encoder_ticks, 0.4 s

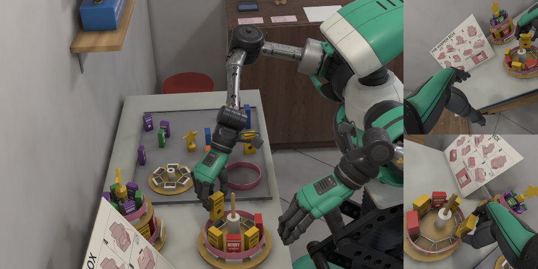R joints 116 22 -104 101 75 -49 55, 510 97 104, -4 9 -99, 81 58 2, 18, tips 20 25 125, 19 72 125, 6 44 74, -10 40 66, -21 39 59. L joints 101 112 -54 132 101 -82 24, 351 383 260, 0 0 -100, -100 0 0, 96, tips 15 12 123, 21 -106 124, 4 -106 125, -13 -107 122, -28 -104 102. Torso joints 191. Base. Camera 632 1090 1009, -8 -82 -57, -99 14 -6
3366,2295,865,3200,2899,1489,2679,18,20,25,125,19,72,125,6,44,74,-10,40,66,-21,39,59,3199,3325,1434,3554,3192,1111,2315,96,15,12,123,21,-106,124,4,-106,125,-13,-107,122,-28,-104,102,191,0,0,2048

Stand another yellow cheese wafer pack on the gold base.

3346,2310,867,3202,2895,1514,2677,3,20,30,124,19,68,125,6,44,75,-10,40,67,-21,39,60,3199,3325,1434,3554,3192,1110,2316,96,15,12,123,21,-106,124,4,-106,125,-13,-107,122,-28,-104,102,191,0,0,2048
